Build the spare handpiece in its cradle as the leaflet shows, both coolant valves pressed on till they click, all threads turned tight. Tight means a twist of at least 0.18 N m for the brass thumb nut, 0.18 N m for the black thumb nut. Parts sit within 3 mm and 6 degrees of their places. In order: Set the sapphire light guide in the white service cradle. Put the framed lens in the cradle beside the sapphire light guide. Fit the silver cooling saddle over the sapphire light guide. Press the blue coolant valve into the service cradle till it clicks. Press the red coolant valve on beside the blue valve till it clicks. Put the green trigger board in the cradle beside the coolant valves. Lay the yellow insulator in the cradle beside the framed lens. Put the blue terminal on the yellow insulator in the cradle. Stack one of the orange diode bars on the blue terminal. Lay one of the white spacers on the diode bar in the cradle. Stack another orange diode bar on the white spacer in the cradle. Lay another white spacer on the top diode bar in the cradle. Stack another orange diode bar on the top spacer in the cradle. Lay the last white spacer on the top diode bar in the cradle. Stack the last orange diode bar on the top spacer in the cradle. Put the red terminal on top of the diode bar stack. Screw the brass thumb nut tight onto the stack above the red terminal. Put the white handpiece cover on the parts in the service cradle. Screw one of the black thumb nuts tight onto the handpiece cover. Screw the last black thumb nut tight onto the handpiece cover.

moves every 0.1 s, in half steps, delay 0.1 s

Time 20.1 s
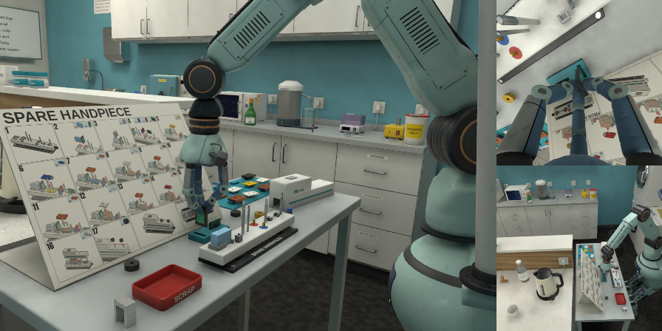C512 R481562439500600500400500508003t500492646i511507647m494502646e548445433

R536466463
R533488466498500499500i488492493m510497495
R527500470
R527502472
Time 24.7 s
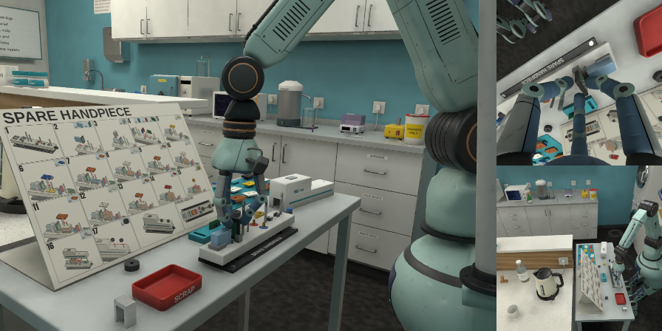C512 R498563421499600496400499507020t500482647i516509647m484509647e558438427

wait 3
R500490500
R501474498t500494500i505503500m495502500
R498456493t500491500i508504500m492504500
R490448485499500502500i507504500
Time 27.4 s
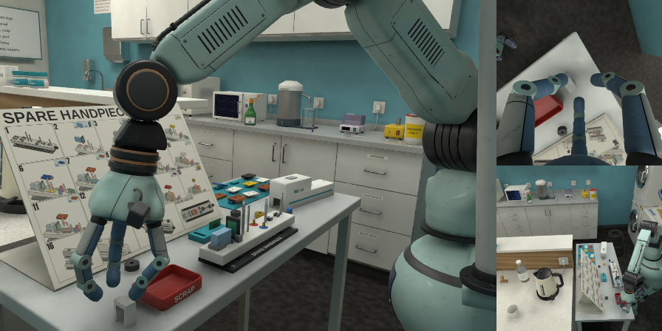C512 R460568365488598485401490514038t500473647i523514647m477513647e534458404

R499528502
R500524500
R502514501
hold
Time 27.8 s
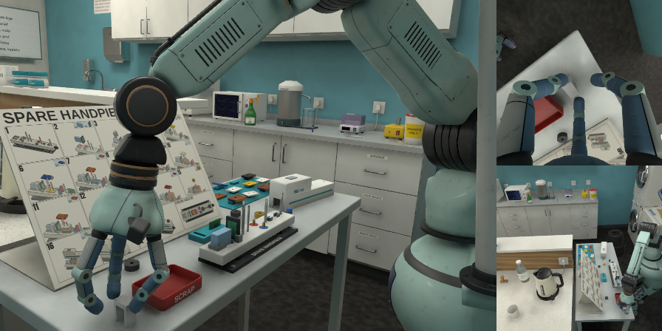C512 R460573365488598485401490514038t500473647i523514647m477513647e532460403

R500500500
Rt500506500i496498500m505497500
hold
Rt500506500i496498500
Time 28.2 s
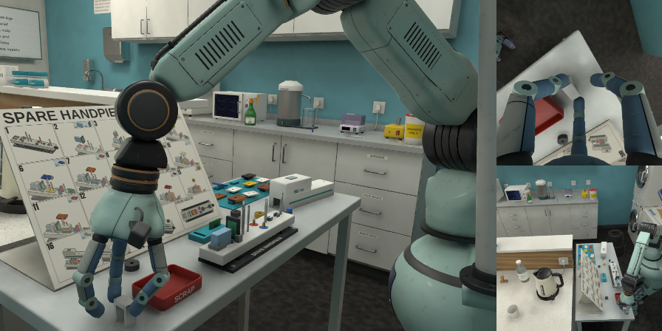C512 R461574365488598485401490514034t500476647i522513647m478512647e532460403

Rt500501499i496497500m501500499
Rt500504498i497498499m505497498
Rt500509496i492495496m511493495
Rt500513495i487493493m516489492
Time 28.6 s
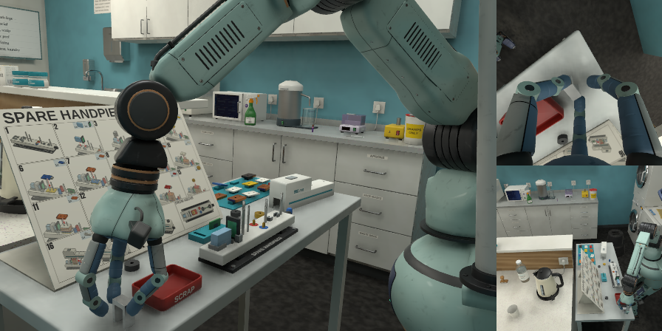C512 R461574365488598485401490514028t500478647i518510646m480513647e532460403

Rt500513494i488493493
Rt500513495m513486492
Ri497498499m510485493
Rm509483493
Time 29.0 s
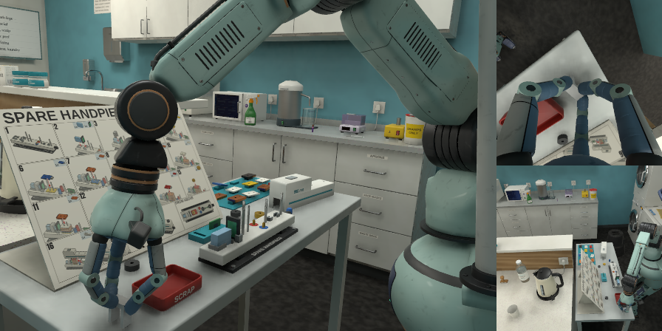C512 R461574365488598485401490514015t500480646i506503639m486515646e532460403

hold
hold
R500490500
R503476505m509482493
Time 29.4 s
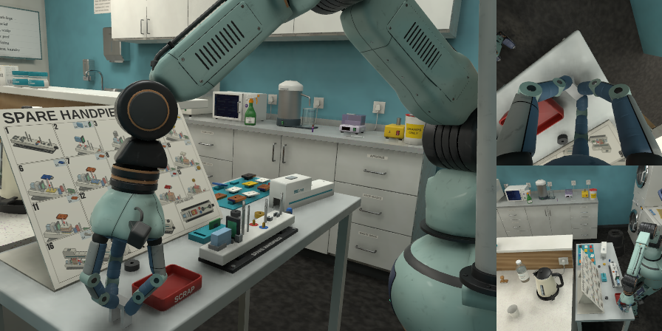C512 R461573365488598485401490514015t500480647i505503640m485514646e532460403

R510458517
R520446531
R535448552501498498500
R546458570m509483493
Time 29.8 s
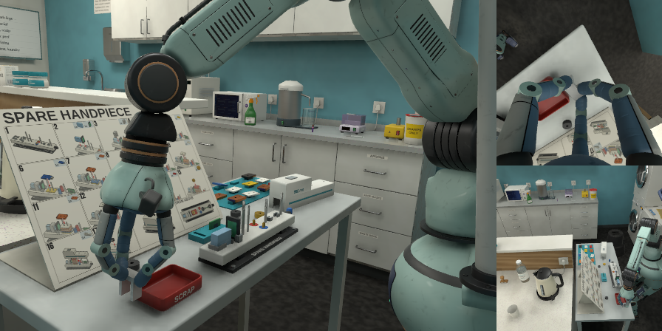C512 R464564370488598485401490514015t500480647i505503640m484513646e536455406

R552470580
R553478582501500498500t501512494i501501500m508483493
R553482582t501512495i501501501
R555482583t501512495m508484494
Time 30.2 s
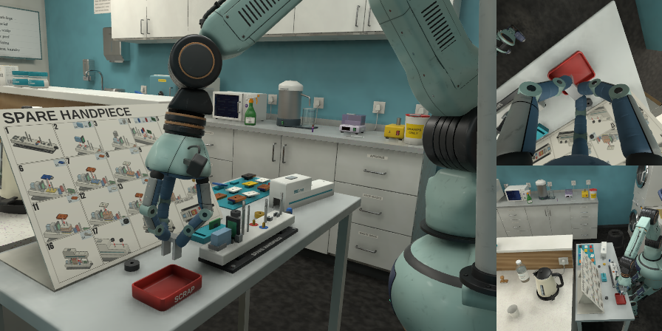C512 R475558387489598485401491513016t500479647i506503640m483513646e547445416

R555482583503498497500t501513494i500499500m509483492
R553484582i499499499m510483492
R549490575t501513494
R540498562t501513494
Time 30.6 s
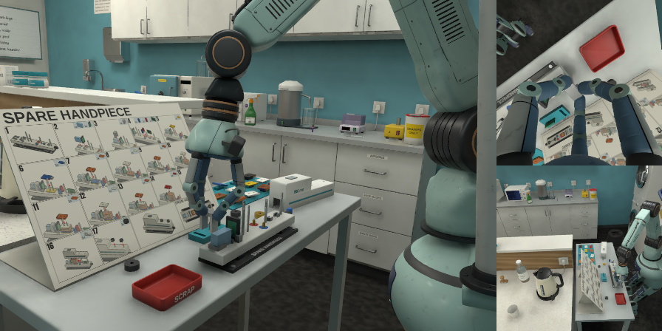C512 R487554405489598485401491512017t500479647i506503640m482512647e558438424

R526508541t501513494
R513514520
R504510507
hold
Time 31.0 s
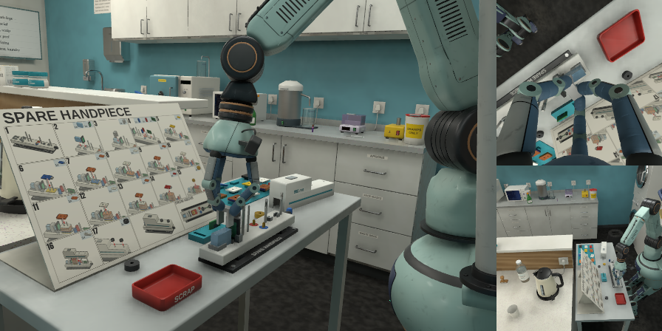C512 R492555412490598486401492512016t500479647i505503640m482512647e563436427

hold
R503502497505498506500
R506506493509498513500
R508506494512498516500
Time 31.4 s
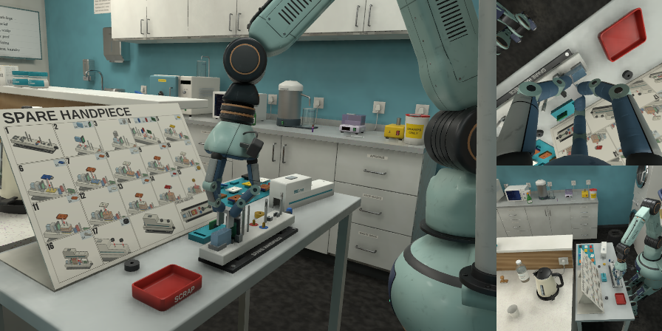C512 R492556412487598488401489511016t500479647i505503640m482512647e563436427

R507504496510498515500
R505504497505498510500
hold
hold
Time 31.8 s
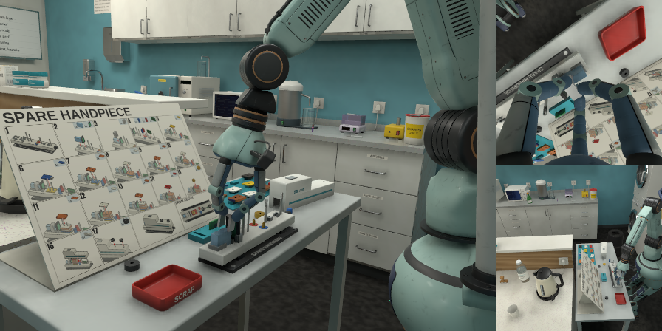C512 R494557412479597493403479509016t500479647i505503640m482512647e567434426

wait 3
R500502500
R500504500
R500504500
hold
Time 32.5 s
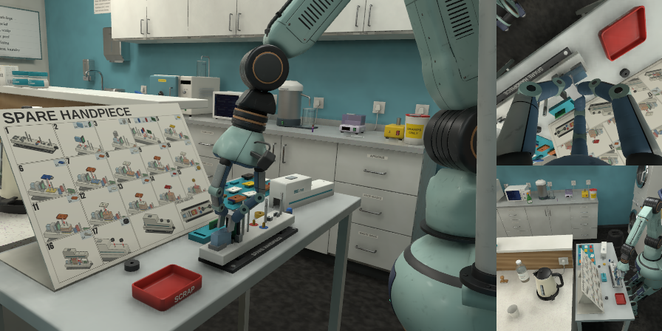C512 R494558412479597493403479509016t500479647i505503640m482512647e567434426

R498502499
R498500501
R498500501
hold
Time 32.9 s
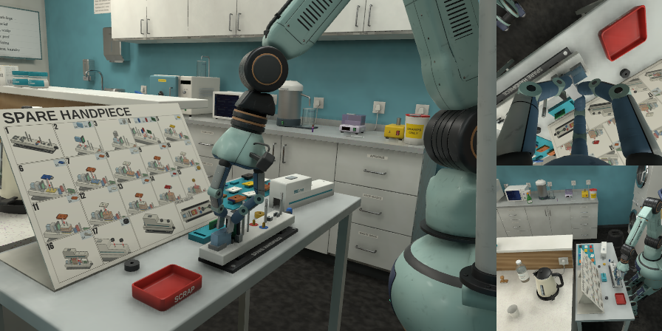C512 R493558412479597493403479509016t500479647i505503640m482512647e566434426

R499502502499500498500
R497504503496500493500
R495504503493500490500
R494504505491500489500
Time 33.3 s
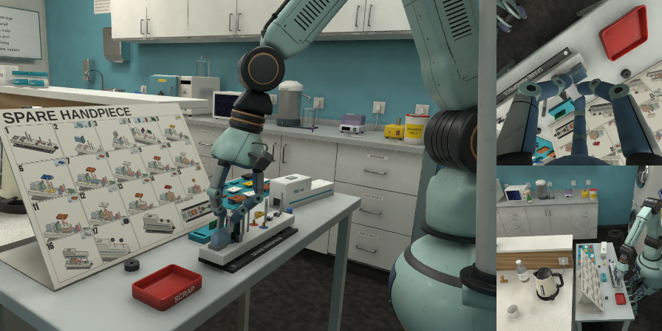C512 R493558412481598492402482509016t500479647i505503640m482512647e565435426

R497506503488498490500
R501508504485498496500
R501510504484500504500
R503510505485500508500
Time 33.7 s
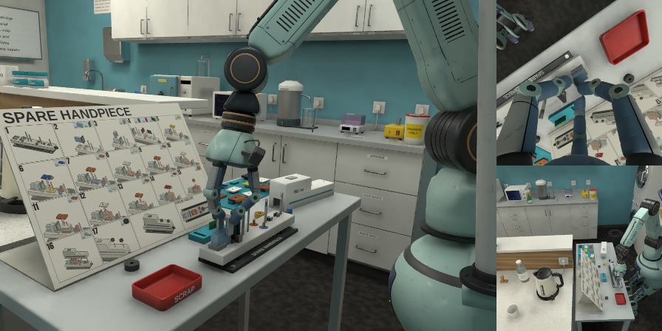C512 R493560413488598483401489510016t500479647i505503640m482512647e561437428

R503510503487500509500
R501508502
R501506502
R500504500
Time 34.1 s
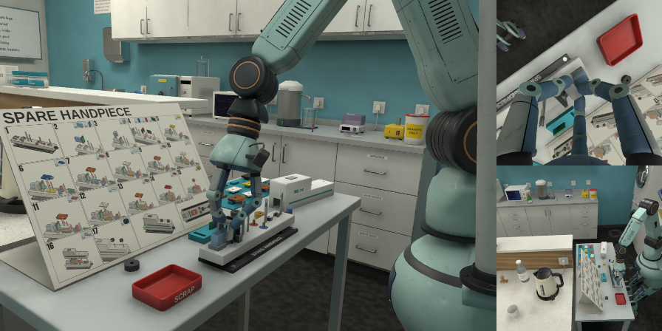C512 R493562413482595475402485511016t500479647i505503640m482512647e561437429

R500504500
hold
R501502502
hold
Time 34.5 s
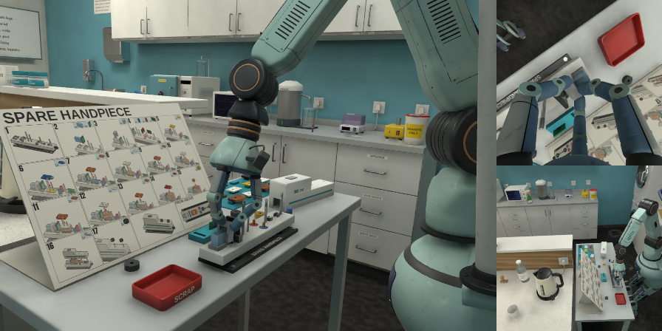C512 R493563413482595475402485511016t500479647i505503640m482512647e561437429

hold
hold
R500502500502500499500
R499504498507500496500
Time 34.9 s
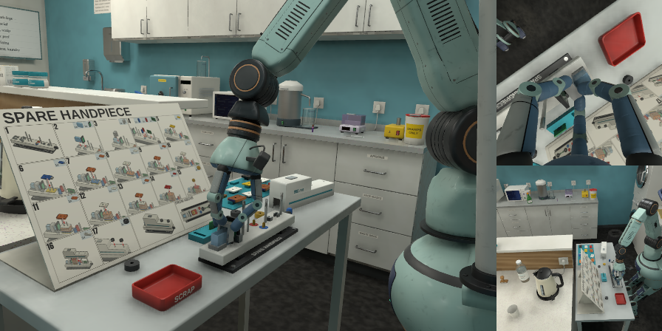C512 R493563414483595475402485511016t500479647i505503640m482512647e561437430

R495504494510500493500
R495504494513500491500
R497506495513500491500
R497506495
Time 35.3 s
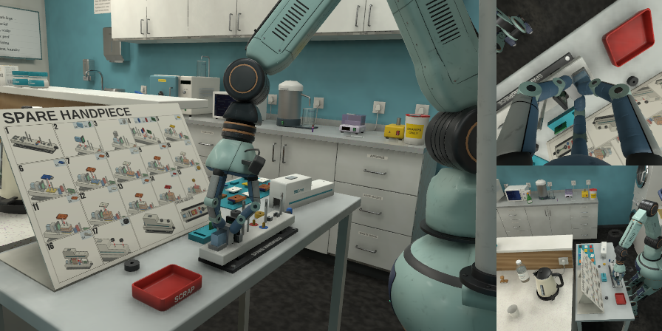C512 R493564413488598483401489510016t500479647i505503640m482512647e559438428

R499504498505500497500
hold
hold
hold
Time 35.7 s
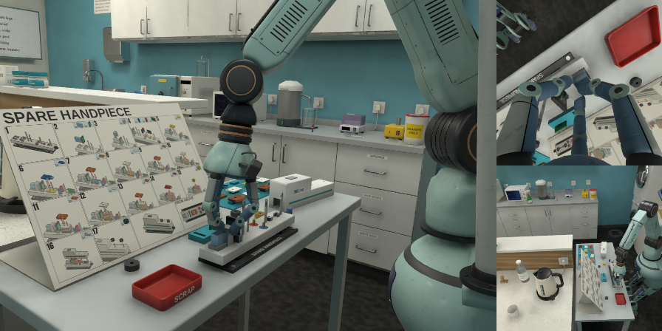C512 R492564413490598486401491510016t500479647i505503640m482512647e557439427

Rt501507497m506493496
Rt500499500m501500500
Rt500498500i502501500m498501500
Rt500496500i504502501m496501500
Rt500494500i510506503m494502500
Rt500494500i513508505m494501500
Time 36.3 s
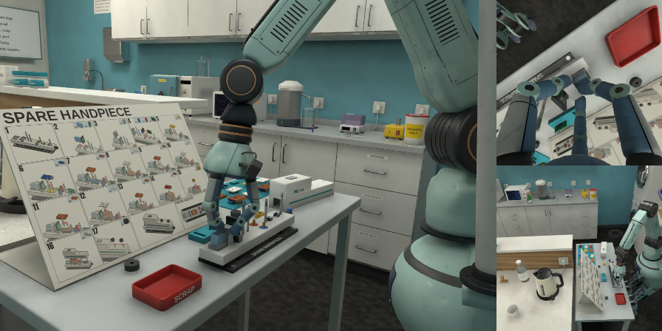C512 R492564413490598486401491510020t500477647i507503640m480514647e557439427

Rt500497500i512508505m497500500
Ri509506504m500499500
Ri506503503
hold
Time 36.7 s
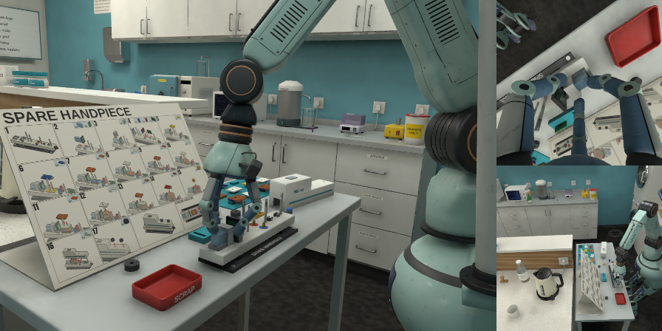C512 R492565413490598486401491510036t500472647i519511645m475514647e557439427

Ri502501501
hold
Ri501501500
R500494500
R500484500
R501466502500502500500
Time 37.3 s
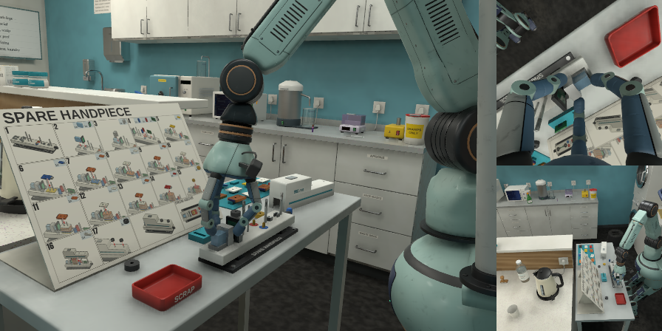C512 R492564413490598486401491510039t500472647i523513647m476514647e557438427

R507446510500506500500
R518446530501512496500t500506500i495497500m505497500
R532462555502522494500
R543482573502532492500m505497500
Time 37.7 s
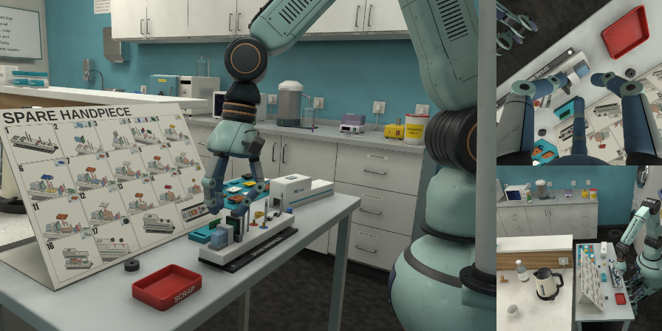C512 R494554416490599487401492514038t500473647i523513647m477513647e565435428

R550494585503536490500t500502499i497498499m503498499
R553500590503538490500t500506498i492495497m508496497
R553500590503538490500t500503499i496498498m504498498
R555500591505538491500t500507497i492495496m509495496
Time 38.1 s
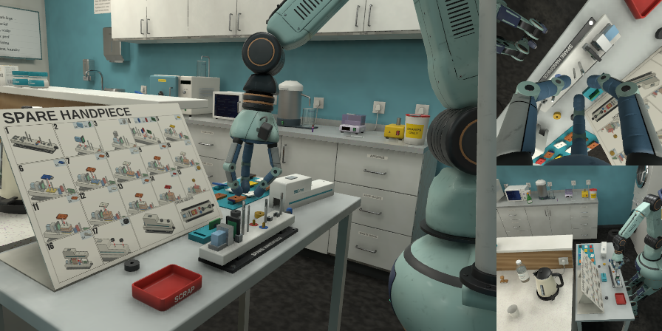C512 R503552431492599490407497536027t500478646i518511647m482510647e574432431

R554502593507540492500t500498501i502501501m498501501
R554500593506540493500t500498501i503502502m496502502
R554500593506540493500t500497502i505503503
R553502590506538493500
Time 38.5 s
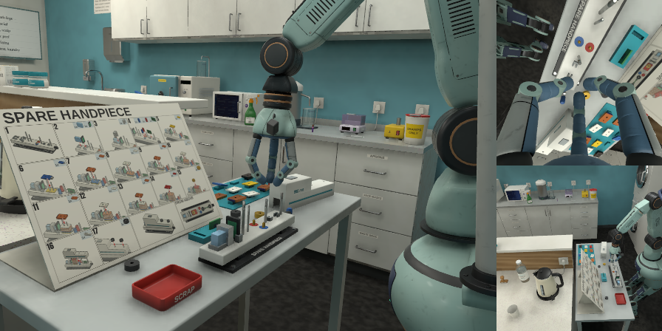C512 R517552453496600494423501564019t500481646i515508645m486508645e579431433

R553504590506538493500
R544518577506532493500
R533540558506524495500
R519562535505514497500
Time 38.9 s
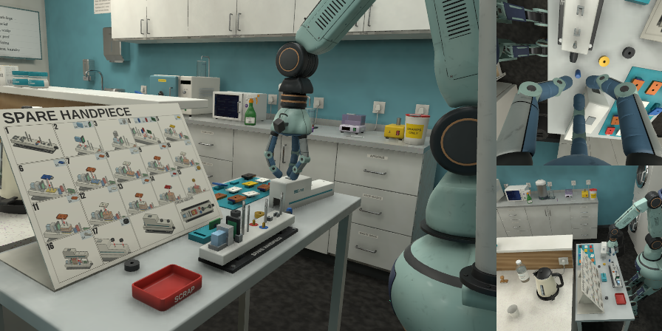C512 R528554471499600498444501583024t500480646i517510647m483510646e580431436

R508576515
R501570502502502499500
R500548500
R501524498
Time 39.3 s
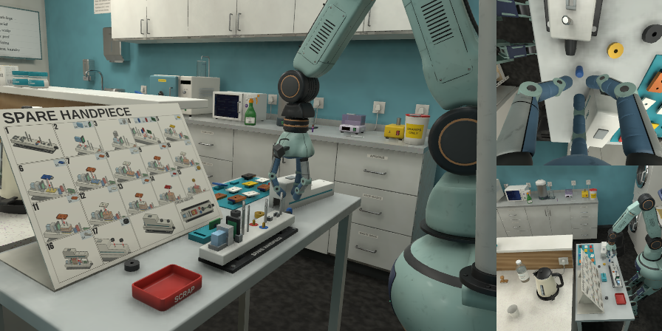C512 R530568476500600500449500586024t500480646i517510647m483510646e571435443

R501508498
R500502500
hold
hold
R499510498498500501500
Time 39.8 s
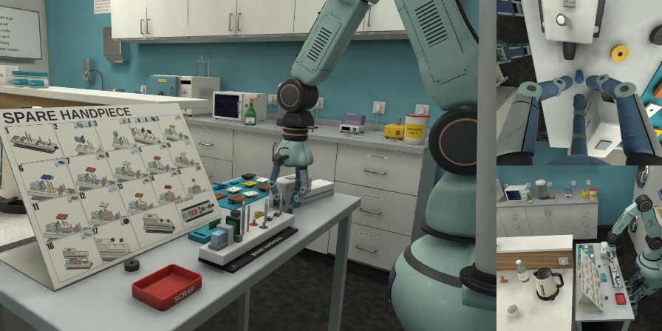C512 R530571476500600500450500586024t500480646i517510647m483510646e568437445

R497522497
R499526498
R499524498
R500514500
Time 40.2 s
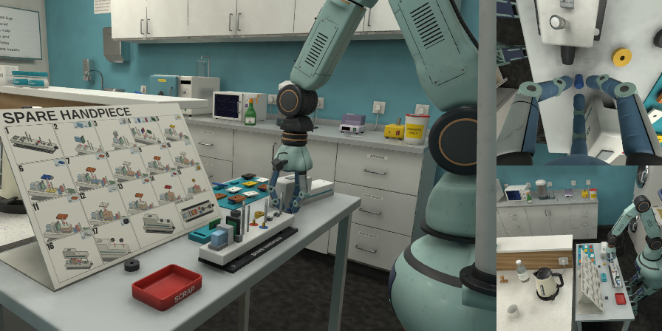C512 R530574476500600499450500586024t500480646i517510647m483510646e566438447

hold
R500500500
Rt500504500i496498500m504498500
hold
